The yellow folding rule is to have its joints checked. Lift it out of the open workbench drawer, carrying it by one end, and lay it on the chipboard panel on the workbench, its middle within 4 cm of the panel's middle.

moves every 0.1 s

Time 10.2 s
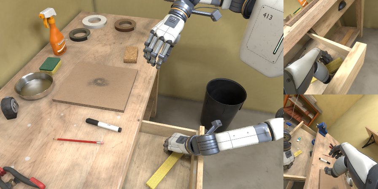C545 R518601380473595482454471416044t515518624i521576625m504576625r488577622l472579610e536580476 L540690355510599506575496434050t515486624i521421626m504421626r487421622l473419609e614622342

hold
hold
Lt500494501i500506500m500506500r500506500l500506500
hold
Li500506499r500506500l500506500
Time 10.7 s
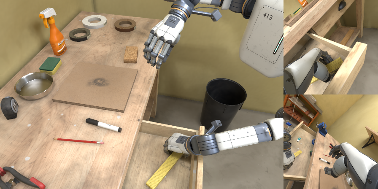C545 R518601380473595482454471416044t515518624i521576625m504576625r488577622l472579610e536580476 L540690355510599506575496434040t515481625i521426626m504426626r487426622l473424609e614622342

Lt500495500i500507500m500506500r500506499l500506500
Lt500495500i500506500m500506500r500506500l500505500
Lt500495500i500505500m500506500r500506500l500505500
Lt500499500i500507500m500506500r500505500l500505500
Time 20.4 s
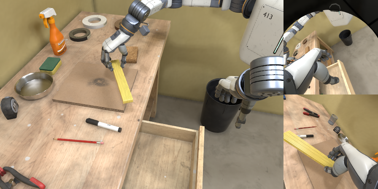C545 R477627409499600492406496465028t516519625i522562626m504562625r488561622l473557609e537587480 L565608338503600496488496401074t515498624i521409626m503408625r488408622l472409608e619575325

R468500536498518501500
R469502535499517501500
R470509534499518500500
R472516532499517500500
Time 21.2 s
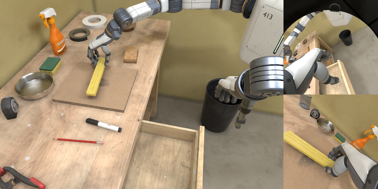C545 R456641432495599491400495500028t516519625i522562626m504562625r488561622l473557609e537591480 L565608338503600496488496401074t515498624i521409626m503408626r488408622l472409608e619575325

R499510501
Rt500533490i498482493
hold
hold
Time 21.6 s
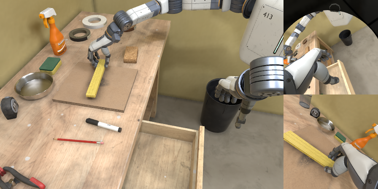C545 R456643433495599491400495500028t516519625i521563626m504562625r488560622l473557609e537592479 L565608338503600496488496401074t515498624i521409626m503408626r488408622l472409608e619575325

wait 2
R501501500
R500503500
R500504500
R500504500
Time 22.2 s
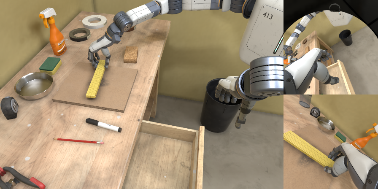C545 R456644433495599491400495500028t516519625i520563626m504562625r488560622l473557609e537593479 L565608338503600496488496401074t515498624i521409626m503408626r488408622l472409608e619575325

R500504500
R500504500
R500505500t499533490
R500505500
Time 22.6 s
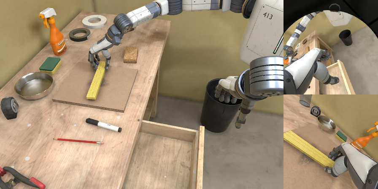C545 R456646433495599491400495500028t516519625i520563626m504562625r488560622l473557609e538594479 L565608338503600496488496401074t515498624i521409626m503408626r488408622l472409608e619575325

R500505500
R500505500
R500506500
R501507500
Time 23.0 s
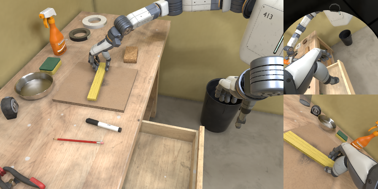C545 R456648432495599491400495500028t516519625i520562626m504562625r488560622l473557609e538594479 L565608338503600496488496401074t515498624i521409626m503408625r488408622l472409608e619575325

R500500500
hold
hold
hold
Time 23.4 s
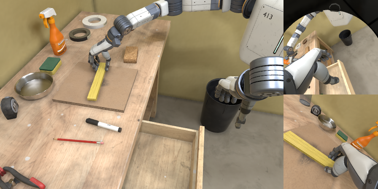C545 R456648432495599491400495500028t515519625i520563626m504562625r488561622l473557609e538594479 L565608338503600496488496401074t515498624i521409626m503408626r488408622l472409608e619575325

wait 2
Rt499517496i500491497m500496498r500497499
Rt501500500i500499500m500499500r500499500
Rt500498500i500502500m500502500r500502500l500502500
Rt500496500i500504500m500504500r500505500l500505500
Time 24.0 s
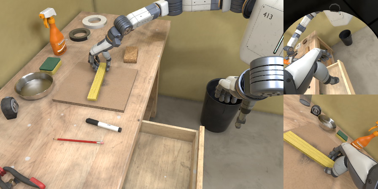C545 R456648432495599491400495500031t516517625i521564626m504563626r487561622l473557609e538594479 L565608338503600496488496401074t515498624i521409626m503408625r488408622l472409608e619575325

Rt499493499i500514499m500509499r500512500l499515500
Rt499492499i500516499m500515499r500516500l499516501
Rt499499500i500511499m500512500l500512500
Rt500504500i500503500l501510499
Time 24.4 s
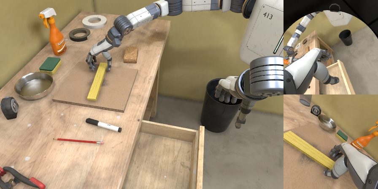C545 R456648432495599491400495500052t515511624i521579625m504577625r487578622l472574610e538594479 L565608338503600496488496401074t515498624i521409626m503408625r488408622l472409608e619575325

hold
hold
R500496500t500489500i500511500m500512500r500512499l500510500
R501489500t500487500i500513500m500513500r500513499l500511500
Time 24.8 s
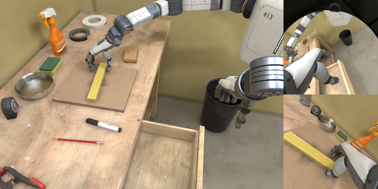C545 R456647432495599491400495500052t515513624i521580626m504580625r487581622l473582609e538594479 L565608338503600496488496401074t515498624i521409626m503408626r488408622l472409608e619575325

R502479500
R504468500l500503499
R511462500l500503499
R522461500
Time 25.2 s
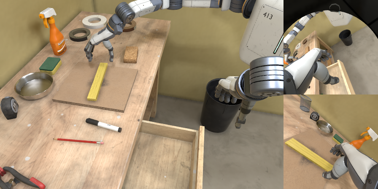C545 R460633432495599491400495500074t515502624i521591625m504591625r487591621l472592608e538590482 L565608338503600496488496401074t515498624i521409626m503408626r488408622l472409608e619575325

R527466500
R526475500
R521482500
R514488500
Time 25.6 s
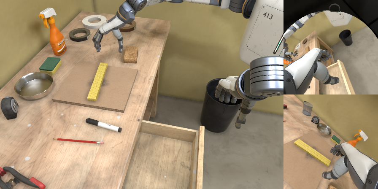C545 R469623433494599491400494501074t515502624i521591625m504591625r487591621l472593608e540586490 L565608338503600496488496401074t515498624i521409626m503408626r488408622l472409608e619575325

R508494500
hold
hold
R500500500
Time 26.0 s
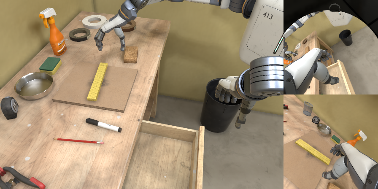C545 R471621433495599491400495501074t515502624i521591625m504591625r487591621l472593608e541585491 L565608338503600496488496401074t515498624i521409626m503408625r488408622l472409608e619575325

hold
hold
hold
hold
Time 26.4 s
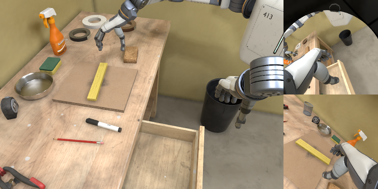C545 R471621433495599491400495500074t515502624i521591625m504591625r487591621l472593608e541585491 L565608338503600496488496401074t515498624i521409626m503408625r488408622l472409608e619575325

hold
hold
hold
hold
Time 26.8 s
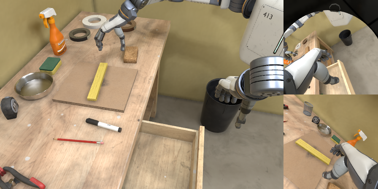C545 R471621433495599491400495500074t515502624i521591625m504591625r487591621l472593608e541585491 L565608338503600496488496401074t515498624i521409626m503408625r488408622l472409608e619575325

done
